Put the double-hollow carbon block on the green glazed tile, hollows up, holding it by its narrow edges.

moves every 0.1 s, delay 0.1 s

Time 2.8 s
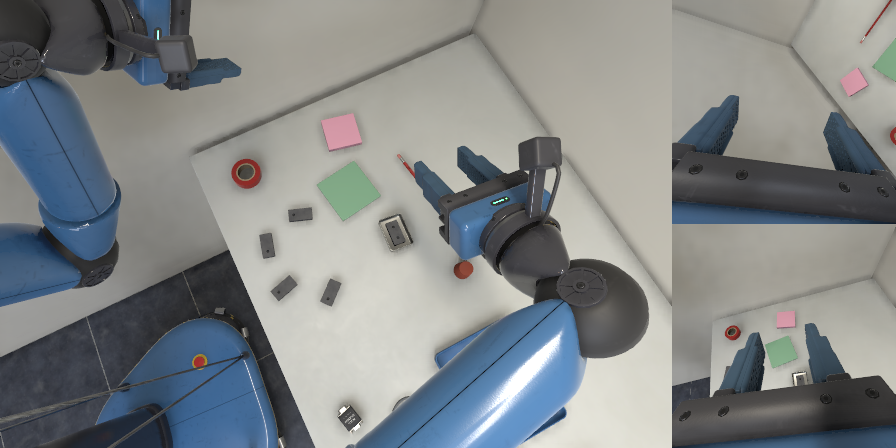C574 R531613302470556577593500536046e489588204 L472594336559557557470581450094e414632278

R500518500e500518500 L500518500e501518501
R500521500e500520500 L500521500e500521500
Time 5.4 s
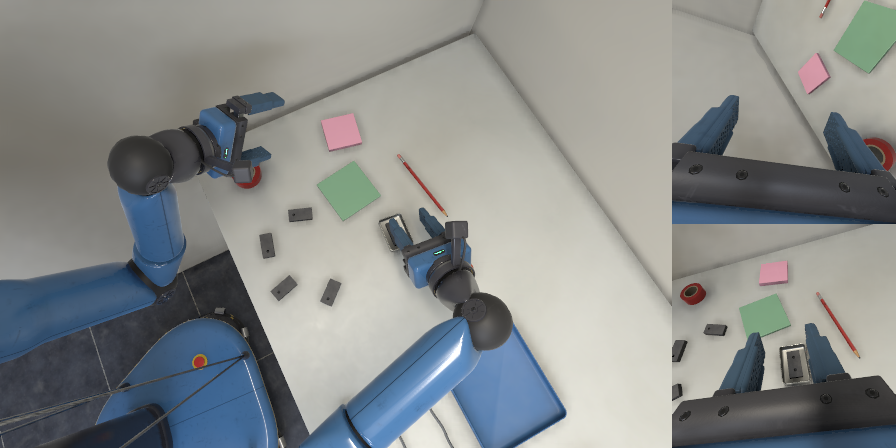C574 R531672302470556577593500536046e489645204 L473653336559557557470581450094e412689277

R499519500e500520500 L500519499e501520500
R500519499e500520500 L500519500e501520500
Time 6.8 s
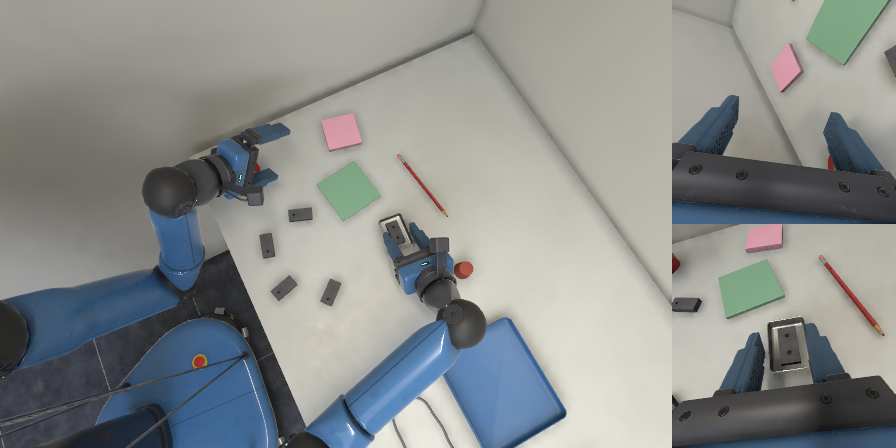C574 R531694302470556577593500536046e489670204 L472675336559557557470581450094e414713278

R500501500500500500475
R499501501
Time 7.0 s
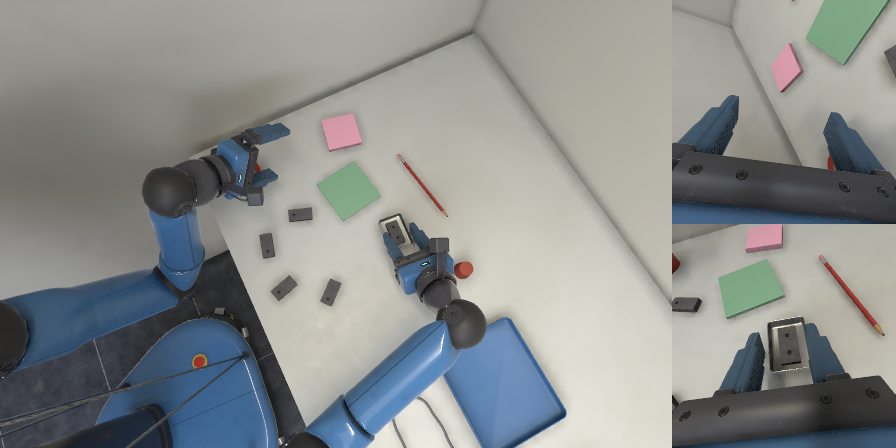C574 R531694302470556577593500536046e489670204 L472675336559557557470581450094e414713278

R499501502
R499502504 L500500500
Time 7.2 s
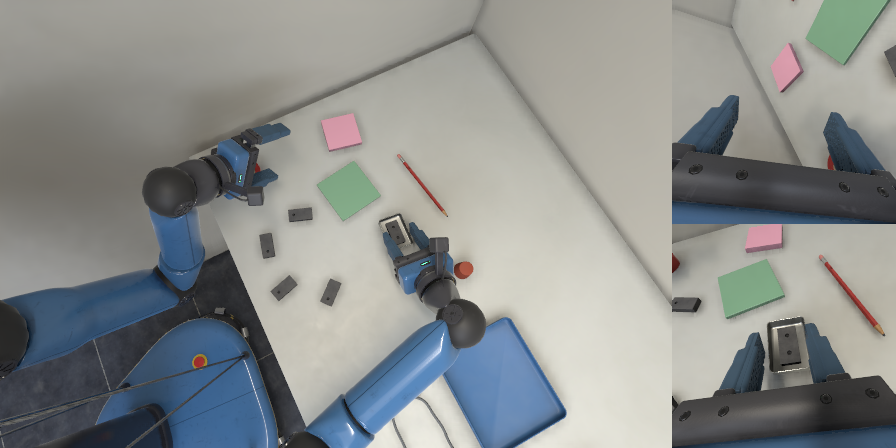C574 R531694302470556577593500536042e489670204 L472675336559557557470581450094e414713278

R499502505
R499502504
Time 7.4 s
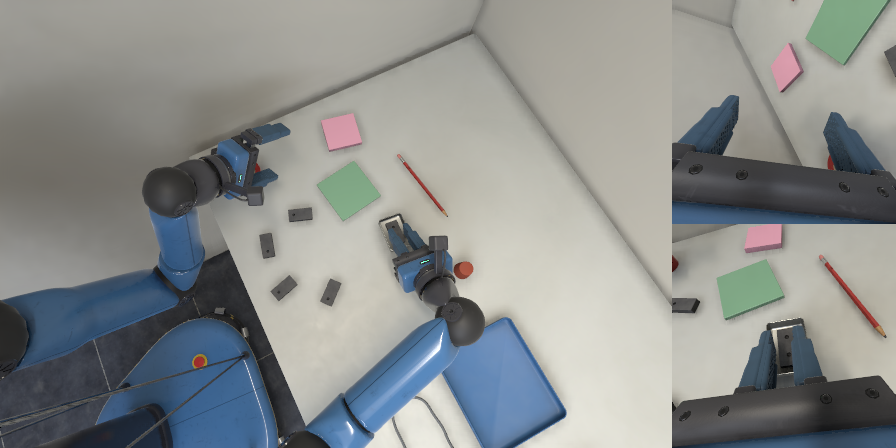C574 R531695303470556577593500536021e489669204 L472675336559557557470581450094e414713278

R499502504
R498502504
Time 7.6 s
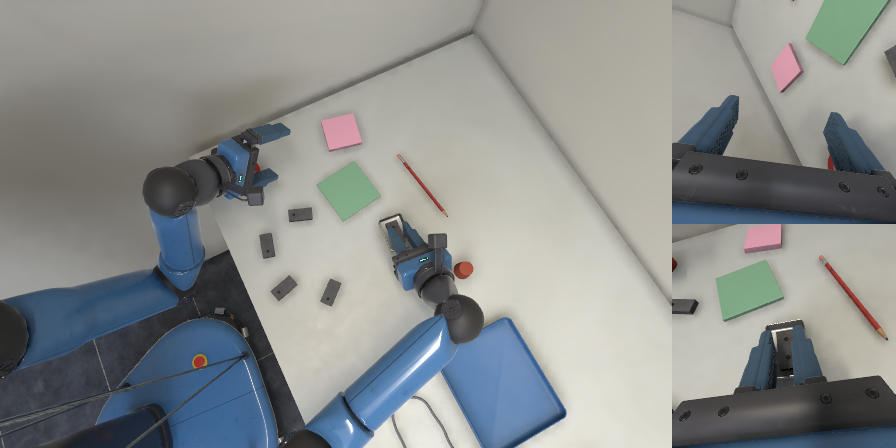C574 R531695304470556577593500536021e489668205 L472675336559557557470581450094e414713278

R498503504
R498504503
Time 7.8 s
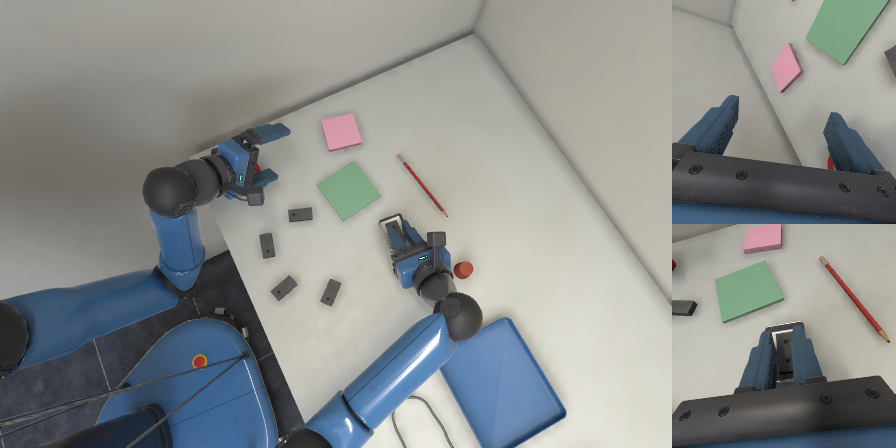C574 R530696305470556577593500536021e489667205 L472675336559557557470581450094e414713278

R499503503
R499504502
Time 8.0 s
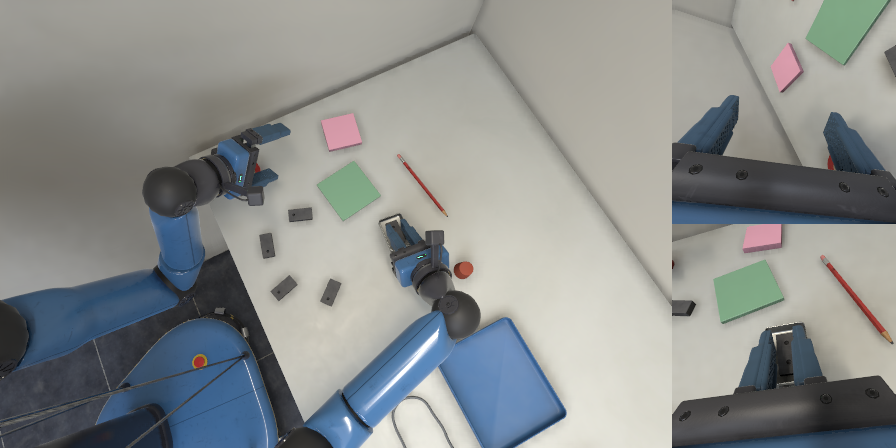C574 R530697306470556577593500536021e489667206 L472675336559557557470581450094e414713278

R499503502
R500503501
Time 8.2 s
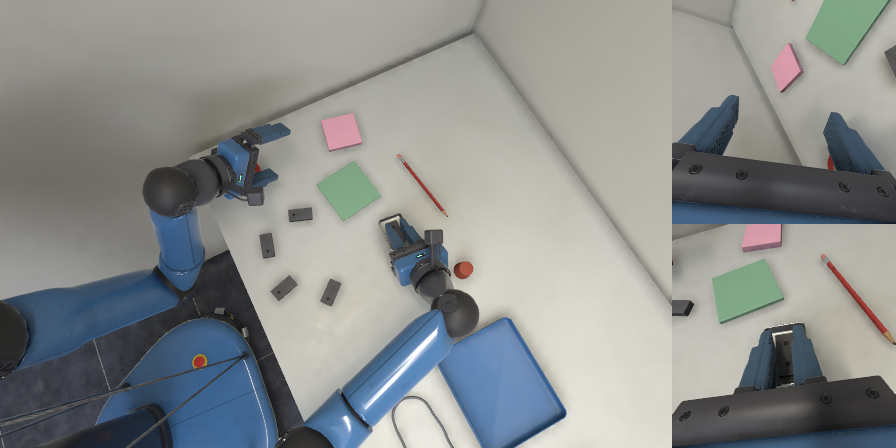C574 R530698306470556577593500536021e489666206 L472675336559557557470581450094e414713278

R500502500500501500507
hold
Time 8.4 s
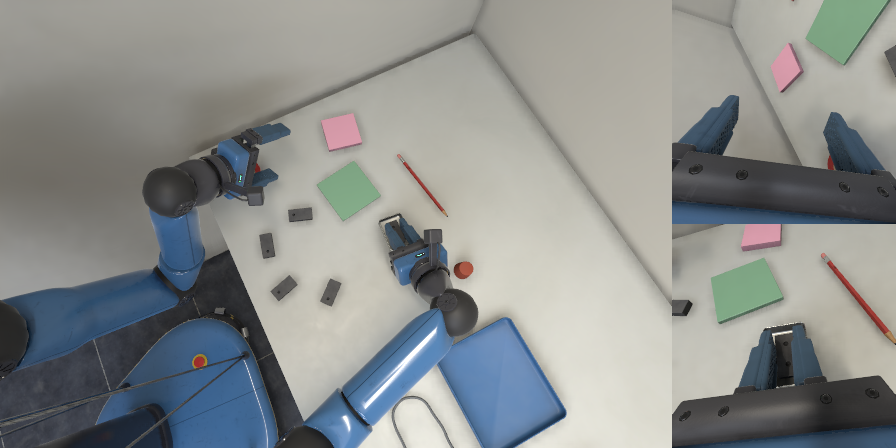C574 R530698306470556577593500536021e489666206 L472675336559557557470581450094e414713278

hold
hold
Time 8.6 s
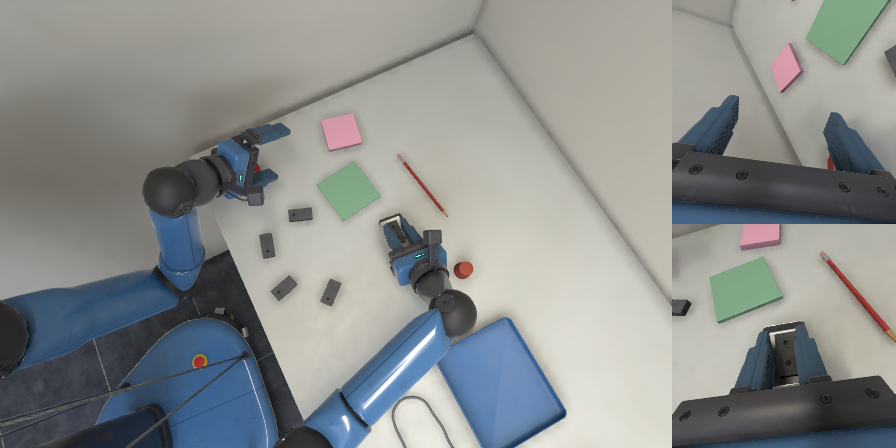C574 R530698306471556578594500535028e488667206 L472675336559557557470581450094e414713278

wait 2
R500500500
R500502500
R500504500
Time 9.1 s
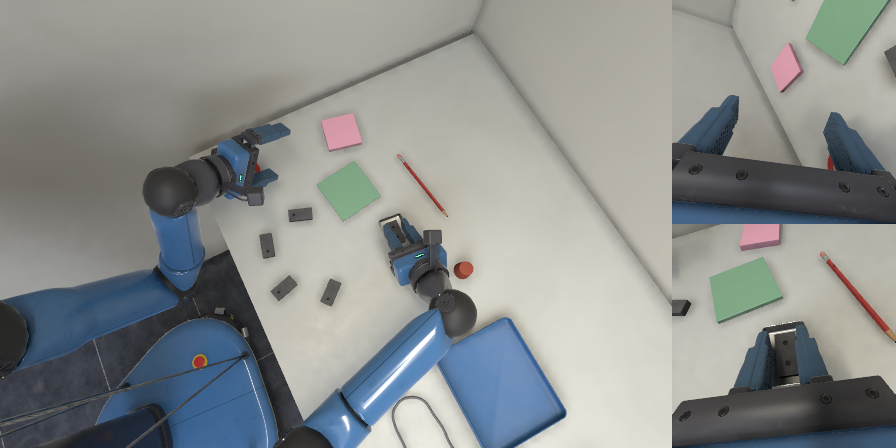C574 R530698306471556578594500535027e488667206 L472675336559557557470581450094e414713278

R500506500
R500507500
